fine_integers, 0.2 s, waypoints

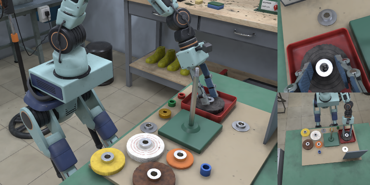R 552 165 61, 50 0 -86, -1 -100 -1, 50. Base. Camera 922 -691 630, -53 67 -53, 78 62 0
55220,16473,6116,-30284,112,-8181,4998,0,0,0

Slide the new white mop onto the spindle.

55220,16473,6316,-30301,108,-8163,5003,-4,-16,-1
